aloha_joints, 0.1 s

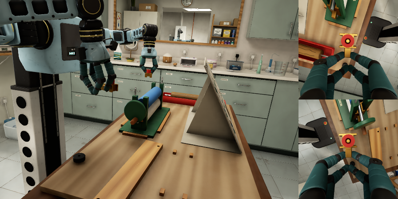R joints 96 81 -82 129 -78 93 -113, 371 -267 197, 6 12 -99, 95 -30 2, 7, tips 18 -11 129, 19 13 130, -19 6 130, -19 -3 130. L joints 94 84 -84 131 -81 89 -116, 365 273 174, 7 -13 -99, -96 -28 -3, 7, tips 18 10 129, 19 -14 130, -19 -4 131, -19 5 131. Torso joints 655. Base. Camera 666 -779 340, -25 93 -28, 96 28 6
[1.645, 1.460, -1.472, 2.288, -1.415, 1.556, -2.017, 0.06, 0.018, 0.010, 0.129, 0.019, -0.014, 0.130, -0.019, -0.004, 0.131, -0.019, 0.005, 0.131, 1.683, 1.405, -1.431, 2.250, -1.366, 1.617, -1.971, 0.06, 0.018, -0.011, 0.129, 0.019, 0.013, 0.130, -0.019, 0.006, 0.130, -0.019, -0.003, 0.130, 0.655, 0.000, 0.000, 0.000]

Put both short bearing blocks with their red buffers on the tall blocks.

[1.721, 1.179, -1.512, 2.100, -1.370, 1.641, -2.029, 0.00, 0.018, -0.014, 0.114, 0.019, 0.025, 0.102, -0.019, 0.035, 0.097, -0.019, -0.033, 0.097, 1.754, 1.096, -1.482, 2.023, -1.334, 1.696, -2.032, 0.00, 0.018, 0.015, 0.114, 0.019, -0.026, 0.102, -0.019, -0.030, 0.100, -0.019, 0.033, 0.098, 0.655, 0.000, 0.000, 0.000]
